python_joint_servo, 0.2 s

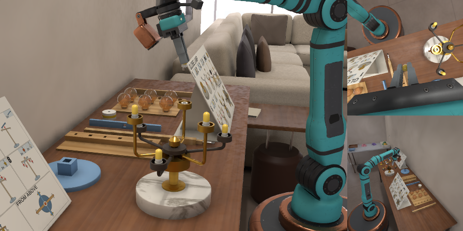R joints -44 2 84 10 110 33, 431 408 319, -31 -8 -95, -24 97 -1, 13. Base. Camera -48 1437 537, 42 -85 -32, -89 -45 2
arm.servo_j([-0.771, 0.033, 1.472, 0.166, 1.917, 0.570])
arm.gripper.move(0.013)
base.move(0.000, 0.000, 0.000)

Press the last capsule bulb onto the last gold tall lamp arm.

arm.servo_j([-0.869, 0.074, 1.446, 0.207, 1.886, 0.678])
arm.gripper.move(0.000)
